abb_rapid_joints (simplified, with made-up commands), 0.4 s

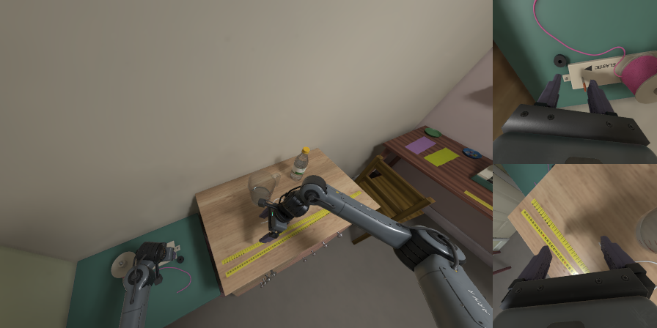R joints 52 43 -63 99 -72 -8 -121, 459 -121 290, 0 46 -89, 97 -22 -11, 94. L joints 0 8 5 89 -17 -80 9, 459 326 114, 14 10 -98, 4 99 10, 51. Torso joints 649. Base. Camera 236 -13 978, 64 -11 -76, -16 -99 0
T_ROB_R: MoveAbsJ [51.9,42.8,-63.0,99.3,-72.3,-8.0,-121.4], v10, fine, tool0;
T_ROB_R: g_MoveTo 94.0;
T_ROB_L: MoveAbsJ [-0.1,7.7,4.8,89.0,-16.5,-80.4,9.4], v10, fine, tool0;
T_ROB_L: g_MoveTo 51.4;
Set_torso [648.6];
Set_base [0.0,0.0,0.0];

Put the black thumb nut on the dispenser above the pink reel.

T_ROB_R: MoveAbsJ [51.9,42.8,-63.0,99.4,-72.3,-7.9,-121.3], v10, fine, tool0;
T_ROB_L: MoveAbsJ [5.9,1.2,6.1,75.2,-1.4,-80.4,25.0], v200, fine, tool0;
Set_base [-0.1,-0.1,0.0];
